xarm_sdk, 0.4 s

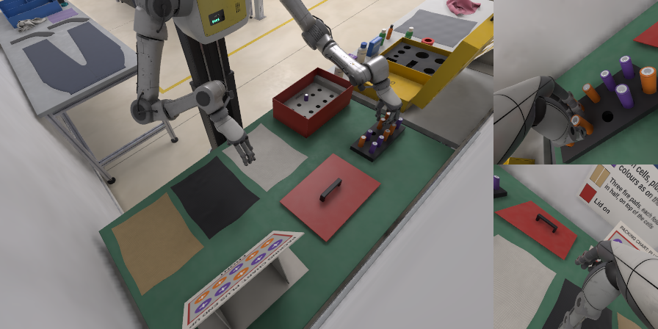R 489 -273 1004, 0 0 -100, 100 1 0, 104, tips 9 -10 133, 25 112 135, 7 113 135, -11 113 131. L 725 328 888, 0 0 -100, -100 -1 0, 15, tips 16 -34 135, 26 -65 136, 6 -66 135, -11 -43 71. Base. Camera 1033 -598 1727, -52 33 -79, 65 76 -11
right.set_servo_cartesian([489.3, -273.0, 1003.9, -179.8, 0.0, 90.6])
right.set_gripper_position(850)
right.move_thumb(8.8, -10.0, 133.1)
right.move_index(24.9, 112.3, 134.9)
right.move_middle(6.5, 112.7, 135.3)
right.move_ring(-11.4, 113.1, 131.3)
left.set_servo_cartesian([725.3, 327.7, 888.1, 179.9, 0.0, -89.6])
left.set_gripper_position(127)
left.move_thumb(15.7, -33.7, 134.9)
left.move_index(26.2, -65.2, 136.3)
left.move_middle(6.4, -65.5, 135.4)
left.move_ring(-10.9, -43.2, 71.0)
base.move(0.0, 0.0, 0.0)

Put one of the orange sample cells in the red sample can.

right.set_servo_cartesian([489.2, -273.0, 1003.9, -179.8, 0.0, 90.6])
left.set_servo_cartesian([725.3, 327.8, 887.9, 179.9, 0.0, -89.6])
left.set_gripper_position(4)
left.move_thumb(16.6, -43.9, 132.1)
left.move_index(25.0, -58.8, 134.5)
left.move_middle(6.4, -61.6, 134.2)
left.move_ring(-10.9, -43.2, 69.6)
